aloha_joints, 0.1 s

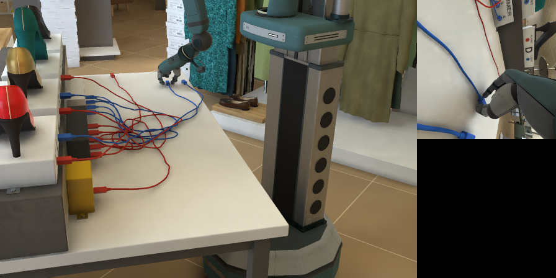R joints 58 62 132 -62 -47, 267 -363 14, -21 -50 -84, 93 -38 0, 10, tips 15 29 125, 15 65 125, 7 44 74. Torso joints 699. Base. Camera 1216 1303 628, -52 -75 -41, -83 56 2
[1.017, 1.076, 2.307, -1.074, -0.826, 0.11, 0.015, 0.029, 0.125, 0.015, 0.065, 0.125, 0.007, 0.044, 0.074, 0.699, 0.000, 0.000, 0.000]

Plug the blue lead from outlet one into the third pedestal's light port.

[1.017, 1.078, 2.305, -1.074, -0.826, 0.05, 0.016, 0.035, 0.125, 0.016, 0.060, 0.125, 0.007, 0.044, 0.075, 0.699, 0.000, 0.000, 0.000]
